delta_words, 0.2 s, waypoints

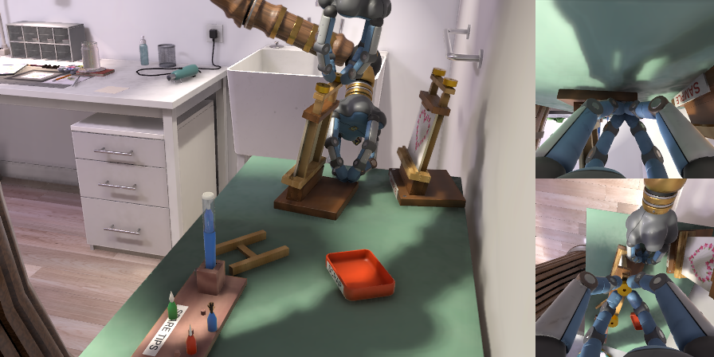R 135 216 1022, -16 98 7, 61 16 -77, 20, tips 0 -20 179, 19 0 179, 0 20 178, -20 0 179. L 167 428 1033, -18 67 -72, 80 52 29, 3, tips 0 11 175, 10 -1 176, -1 -12 177, -11 0 177. Camera 1283, 0 39 92, 100 -1 0

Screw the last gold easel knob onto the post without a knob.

R right 0 tipnear 4 cw 23 tipleft 2 close 14t500501499i499500500m500499500r501500499 L left 1 down 2 near 1 tipaway 0 close 3t500499500i494501497m501509496r507500496
